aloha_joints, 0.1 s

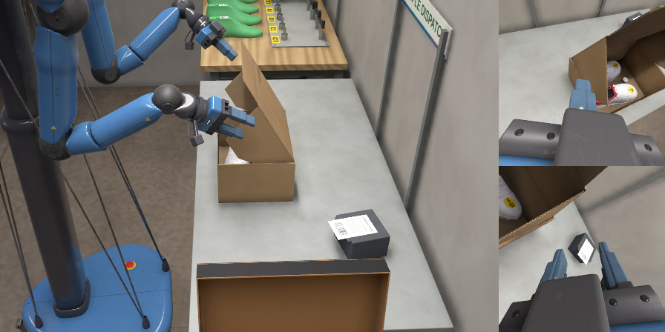R joints 7 -18 138 11 -59 -80, 491 -227 313, 88 7 -48, 47 -32 82, 49. L joints 20 -3 129 43 -89 -42, 507 211 316, 66 -48 -58, -59 -81 0, 0. Torso joints 786. Base. Camera 324 -1532 1137, 11 80 -59, 99 -13 1
[0.351, -0.046, 2.253, 0.745, -1.547, -0.728, 0.00, 0.119, -0.312, 2.406, 0.201, -1.037, -1.403, 0.52, 0.786, 0.000, 0.000, 0.000]

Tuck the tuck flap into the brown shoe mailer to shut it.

[0.349, -0.050, 2.264, 0.736, -1.538, -0.717, 0.00, 0.023, -0.311, 2.434, -0.026, -0.879, -1.437, 0.80, 0.786, 0.000, 0.000, 0.000]
